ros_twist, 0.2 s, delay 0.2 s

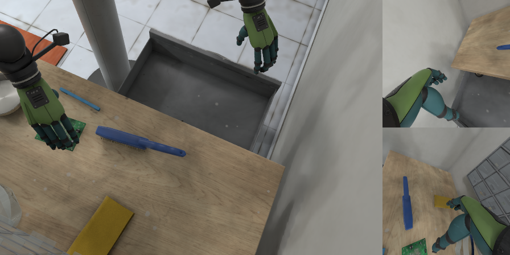R 588 -15 1125, 0 0 -100, 91 41 0, 96, tips 15 -12 123, 21 106 124, 4 106 125, -13 107 122, -28 104 102. L 423 477 1108, 1 1 -100, -93 -38 -1, 86, tips 15 4 125, 21 -97 126, 4 -98 125, -13 -98 122, -28 -99 105. Camera 905 225 1872, -34 8 -93, 10 99 5

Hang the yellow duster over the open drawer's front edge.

right_twist: {linear: {x: 0.002, y: -0.118, z: 0.000}, angular: {x: 0.00, y: 0.00, z: 0.00}}
right_gripper: {position: 0.096}
right_thumb: {thumb_x: 0.000, thumb_y: 0.000, thumb_z: 0.000}
right_index: {index_x: 0.000, index_y: 0.000, index_z: 0.000}
right_middle: {middle_x: 0.000, middle_y: 0.000, middle_z: 0.000}
right_ring: {ring_x: 0.000, ring_y: 0.000, ring_z: 0.000}
right_little: {little_x: 0.000, little_y: 0.000, little_z: 0.000}
left_twist: {linear: {x: 0.143, y: -0.166, z: -0.037}, angular: {x: 0.19, y: -0.07, z: -0.46}}
left_gripper: {position: 0.059}
left_thumb: {thumb_x: 0.000, thumb_y: -0.020, thumb_z: -0.001}
left_index: {index_x: 0.000, index_y: -0.004, index_z: -0.001}
left_middle: {middle_x: 0.000, middle_y: -0.013, middle_z: 0.000}
left_ring: {ring_x: 0.000, ring_y: 0.007, ring_z: 0.000}
left_little: {little_x: -0.004, little_y: 0.036, little_z: 0.013}
